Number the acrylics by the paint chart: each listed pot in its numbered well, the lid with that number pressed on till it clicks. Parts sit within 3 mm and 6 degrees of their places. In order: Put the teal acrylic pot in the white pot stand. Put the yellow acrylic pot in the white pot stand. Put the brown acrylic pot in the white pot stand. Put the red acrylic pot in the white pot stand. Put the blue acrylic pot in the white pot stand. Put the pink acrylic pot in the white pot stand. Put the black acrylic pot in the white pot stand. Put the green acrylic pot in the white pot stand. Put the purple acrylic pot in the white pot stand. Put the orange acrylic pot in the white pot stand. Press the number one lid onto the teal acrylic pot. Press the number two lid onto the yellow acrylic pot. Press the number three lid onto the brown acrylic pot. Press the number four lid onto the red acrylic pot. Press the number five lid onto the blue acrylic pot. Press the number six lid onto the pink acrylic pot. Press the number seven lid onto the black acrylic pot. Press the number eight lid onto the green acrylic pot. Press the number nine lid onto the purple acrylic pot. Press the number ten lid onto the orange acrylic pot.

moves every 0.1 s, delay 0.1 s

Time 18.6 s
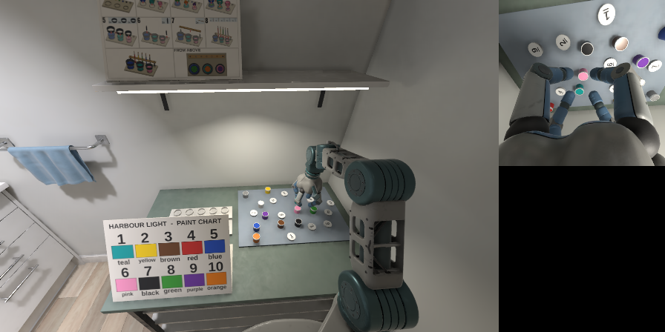C536 R562659400500600508433494574047t500467658i533500658m500533658r467500658e566568328

R504531546
R504530542
R503526531
R502520519
R501510508
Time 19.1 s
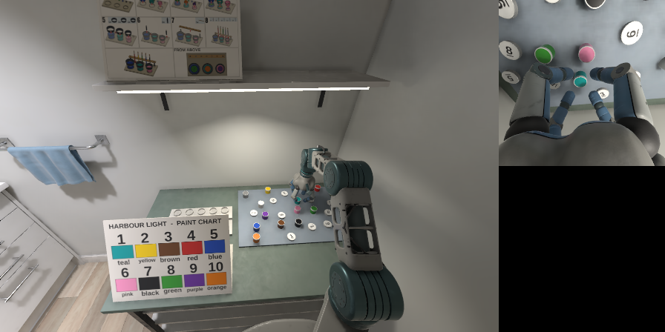C536 R564673418500600509433493574047t500467658i533500658m500533658r467500658e564582345

R500503502
hold
hold
R501500504501501500500
R502500506
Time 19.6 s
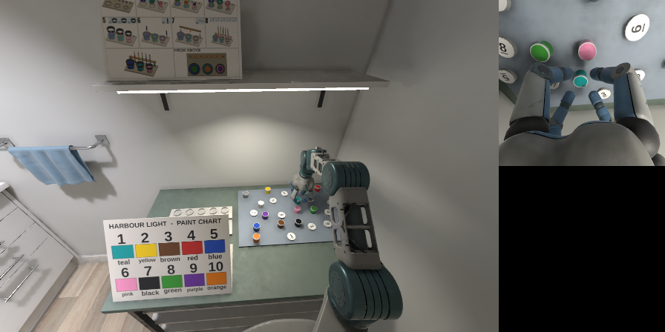C536 R565674419500599511433492574047t500467658i533500658m500533658r467500658e564582346

R502504506
R501507504
R500506502501500499500
hold
hold
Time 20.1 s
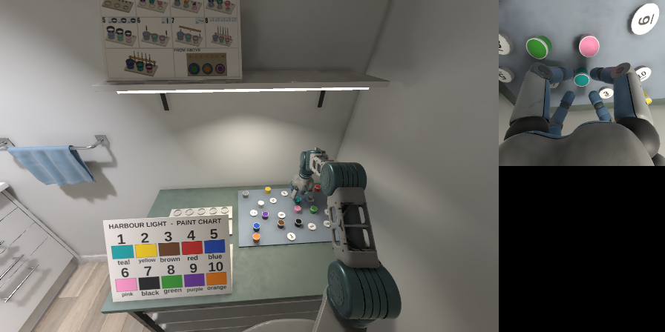C536 R565676421501599512434492574047t500467658i533500658m500533658r467500658e564584347

hold
R501507501499500501500t500502499i498500499m500498499r502500499
R501514501
R501516502t500505498i494500498m500494498r506500498
R500514501t500504500i496500500m500496500r504500500
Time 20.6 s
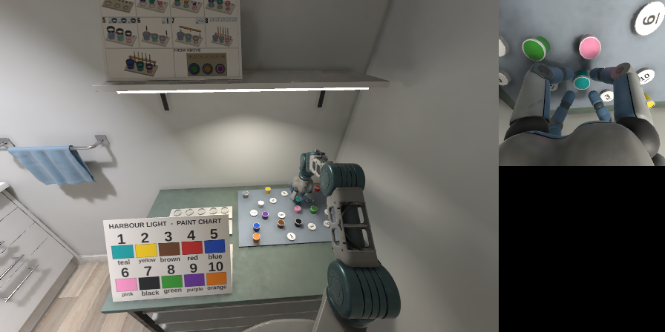C536 R565681422500599511434492574043t500469657i531500657m500531657r469500657e564586349

R500509501
R500505500t500503501i498500501m500498501r502500501
Rt500504501i497500501m500497501r503500501
Rt500504500i496500500m500496500r504500500
Rt500505500i495500500m500495500r505500500
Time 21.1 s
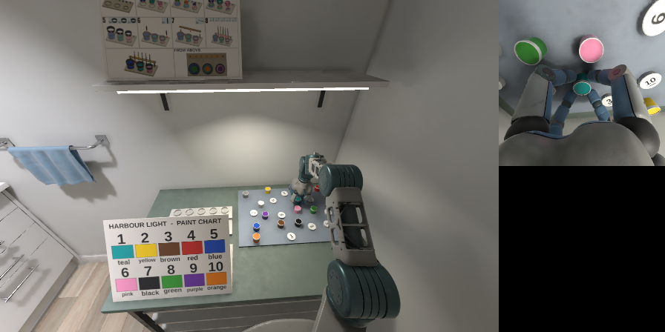C536 R565684422500599511434492574032t500475658i526500657m500526658r474500657e564588350

Rt500506500i495500500m500495500r505500500
R500499500t500501500i495500500m500500501r500500501
R500493499t500502498i497500498m500496498r504500498
R499487498t500505497i492500496m500491496r509500496
R492479496t500509496i488500494m500486493r514500493
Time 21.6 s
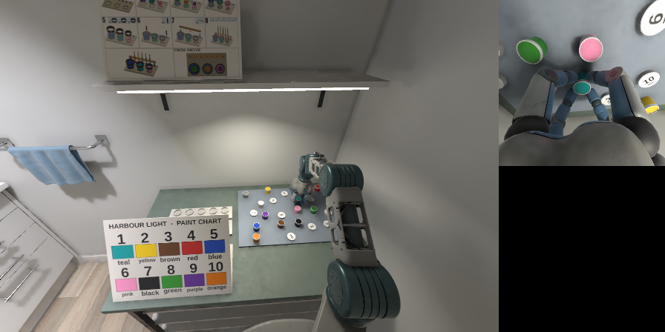C536 R565681422500599511434492574028t500477657i523500657m500524658r476500658e564586349

R481475495r512500494
R465480493500498500500i489500495e486489490
R453488492500497500500t500507497m500488495r511500495
R448495491501496500500
R445499492501495500500
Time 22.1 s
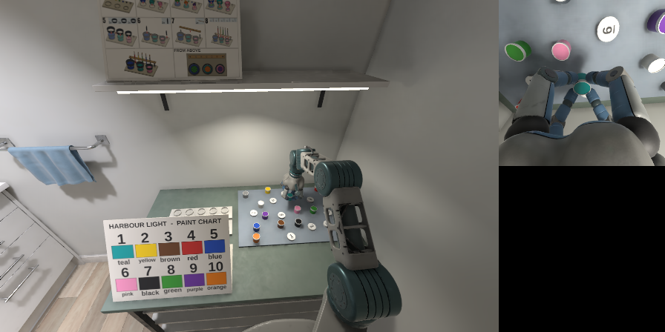C536 R546672418500599512431491572027t500478657i523500657m500523657r477500657e555580344

R445500492501495500500
R446499493501495501500
R446499492501494501500
R446500492501494501500
R446500492501494500500
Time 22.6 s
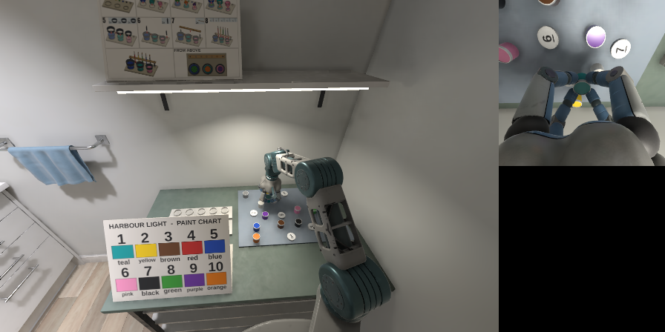C536 R517672414498599514424489564027t500478657i523500657m500523657r477500657e541578343

R445499492501494500500
R445499492501493500500
R446500492502493501500
R446500492502494501500e472506498
R446499492502494500500e471510498
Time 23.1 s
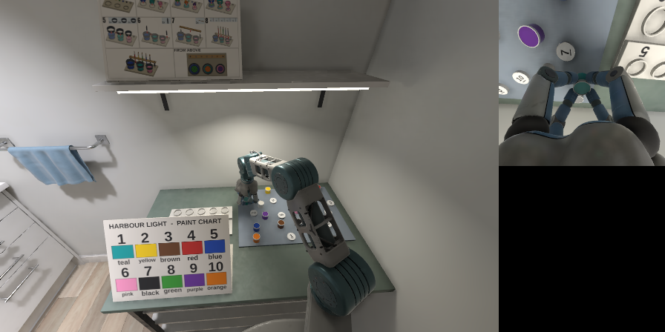C536 R488672409496599516417487555027t500478657i523500657m500523657r477500657e525580342

R446499492501493500500e469509499
R446499492501493501500e469507499
R447499492502494501500e468509499
R446499492502494500500
R446500492502494500500
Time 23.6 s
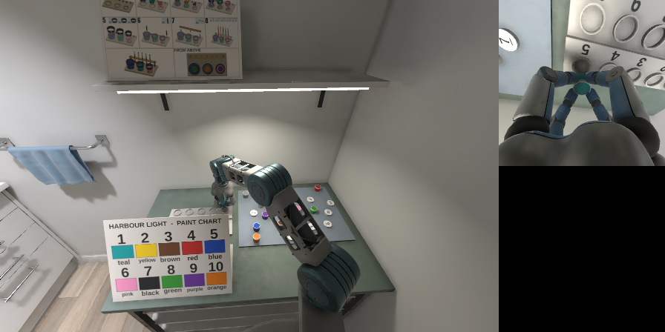C536 R459672405494598518411486544027t500478657i523500657m500523657r477500657e507585341

R446500492502494501500
R447499492502495501500
R446499492501495500500
R445500492501496500500
R446500492502496500500
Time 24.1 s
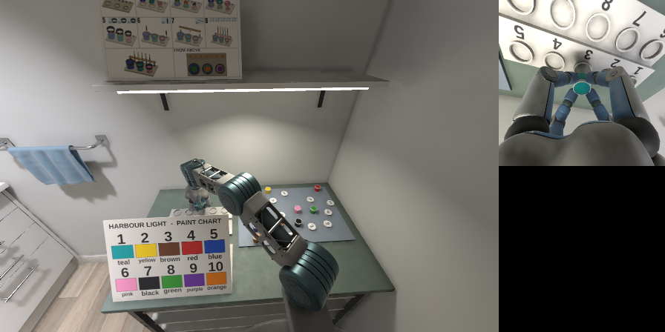C536 R430671401492598519408485535027t500478657i523500657m500523657r477500657e487594340

R449500493
R452501494501499501500
R462503496
R475503498
R489502499
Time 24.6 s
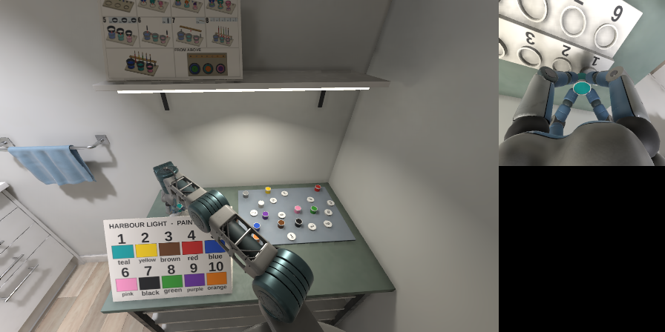C536 R408672398491598519407484533027t500478657i523500657m500523657r477500657e466608336

R497501500
hold
hold
R497505499
R497509500
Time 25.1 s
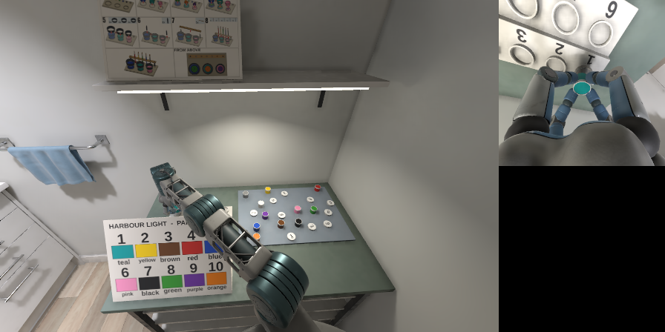C536 R407673398490598520407484533027t500478657i523500657m500523657r477500657e465609335

R497512500
R499511500t500505498i491500496m500491496r508500497
Rt500502499i497500499m500497499r503500499
Rt500499500i501500500m500501500r499500500
Rt500497500i503500500m500503500r497500500
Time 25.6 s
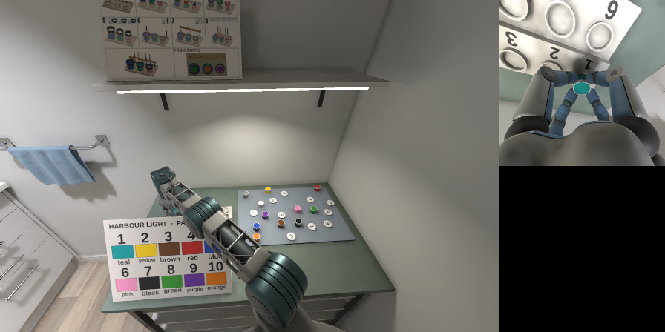C536 R406677398490598520407484533029t500477657i523500657m500524657r476500657e464611335

Rt500495500i505500500m500505500r495500500
R501500501t500490500i510500500m500509500r490500500
Rt500492500i508500500m500507500r493500500
hold
R500498500t500499500
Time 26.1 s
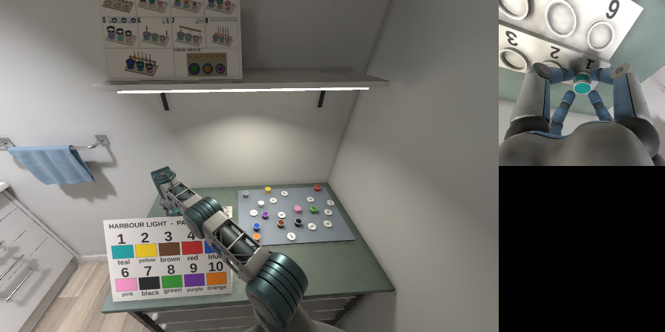C536 R407677398490598520407484533047t500467657i533500657m500533657r467500657e465611335

R501492498
R505486499
R517483502e518484506
R530485507499501499500e529480509
R543490513498502499500
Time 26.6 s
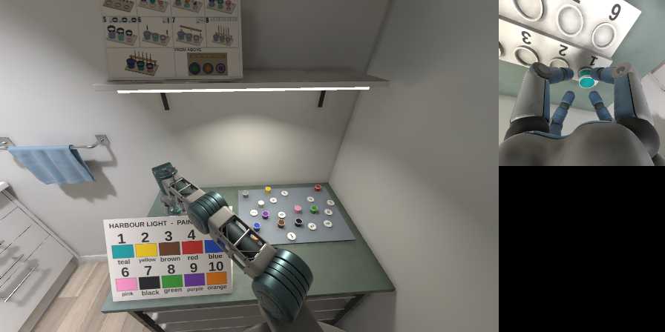C536 R413671399491598520407485534047t500467657i533500657m500533657r467500657e472604337

R549496517498503500500
R552501519498505500500
R552501520498505500500
R551501519497505499500
R552501519497506499500
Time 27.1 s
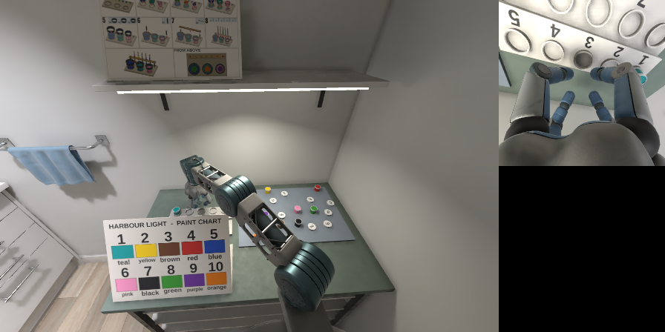C536 R440671409493598518410486541047t500467657i533500657m500533657r467500657e492595344

R552501520497506499500e533495511
R552501520498506500500e532498513
R552501520498506500500e532499512
R552501520497506499500
R552501519497506499500
